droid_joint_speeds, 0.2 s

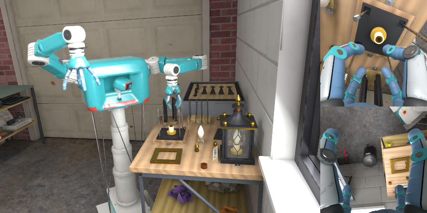R joints 111 57 -83 70 -66 104 128, 515 -266 422, 0 0 -100, 0 100 0, 126, tips 0 -73 123, 72 0 123, 0 72 123, -72 0 123. L joints 74 67 -65 123 -87 90 8, 378 242 200, 0 1 -100, 45 -89 -1, 44, tips 0 28 123, 28 0 123, 0 -29 123, -29 0 123. Torso joints 525. Base. Camera 1648 -391 645, -88 38 -30, 41 91 -6

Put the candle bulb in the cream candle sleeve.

[0.00, 0.00, 0.00, 0.00, 0.00, 0.00, 0.00, 0.00, 0.000, 0.000, 0.000, 0.000, 0.000, 0.000, 0.000, 0.000, 0.000, 0.000, 0.000, 0.000, 0.10, 0.10, 0.08, -0.26, 0.15, 0.11, 0.21, 0.65, 0.000, 0.000, 0.000, 0.000, 0.000, 0.000, 0.000, 0.000, 0.000, 0.000, 0.000, 0.000, 0.000, 0.000, 0.000, 0.00]
